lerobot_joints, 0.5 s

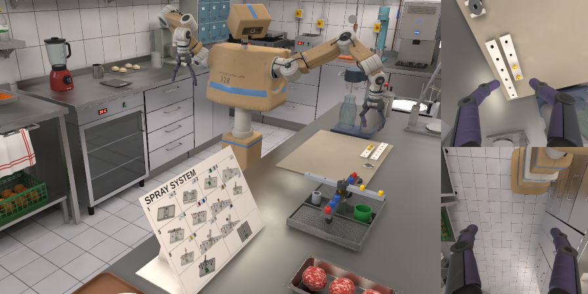R joints 149 26 -110 119 -71 49 92, 289 -192 289, 0 0 -100, 0 100 0, 126, tips 0 -74 146, 0 74 147. L joints 37 132 -75 90 -65 28 134, -6 704 145, -10 3 -99, -27 -96 0, 52, tips 0 34 146, 0 -34 147. Torso joints 550. Base. Camera 1811 1061 774, -76 -51 -40, -56 83 1
{"right_j1.pos": 149.4, "right_j2.pos": 26.4, "right_j3.pos": -109.7, "right_j4.pos": 119.2, "right_j5.pos": -70.8, "right_j6.pos": 49.3, "right_j7.pos": 92.1, "right_grip.pos": 100, "right_thumb_x.pos": 0.0, "right_thumb_y.pos": -74.4, "right_thumb_z.pos": 146.1, "right_index_x.pos": 0.0, "right_index_y.pos": 73.6, "right_index_z.pos": 146.7, "left_j1.pos": 37.3, "left_j2.pos": 131.9, "left_j3.pos": -74.9, "left_j4.pos": 89.8, "left_j5.pos": -65.0, "left_j6.pos": 28.2, "left_j7.pos": 133.6, "left_grip.pos": 41, "left_thumb_x.pos": 0.0, "left_thumb_y.pos": 34.4, "left_thumb_z.pos": 146.2, "left_index_x.pos": 0.0, "left_index_y.pos": -34.1, "left_index_z.pos": 146.8, "t1.pos": 549.9, "forward.pos": 0.0, "left.pos": 0.0, "turn_left.pos": 0.0}

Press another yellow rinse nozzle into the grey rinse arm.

{"right_j1.pos": 149.4, "right_j2.pos": 26.4, "right_j3.pos": -109.7, "right_j4.pos": 119.2, "right_j5.pos": -70.8, "right_j6.pos": 49.4, "right_j7.pos": 92.2, "right_grip.pos": 100, "right_thumb_x.pos": 0.0, "right_thumb_y.pos": -74.4, "right_thumb_z.pos": 146.1, "right_index_x.pos": 0.0, "right_index_y.pos": 73.6, "right_index_z.pos": 146.8, "left_j1.pos": 39.3, "left_j2.pos": 130.4, "left_j3.pos": -78.0, "left_j4.pos": 89.8, "left_j5.pos": -63.2, "left_j6.pos": 26.2, "left_j7.pos": 134.0, "left_grip.pos": 23, "left_thumb_x.pos": 0.0, "left_thumb_y.pos": 22.4, "left_thumb_z.pos": 146.2, "left_index_x.pos": 0.0, "left_index_y.pos": -22.1, "left_index_z.pos": 146.8, "t1.pos": 549.9, "forward.pos": 0.2, "left.pos": 0.0, "turn_left.pos": 0.0}
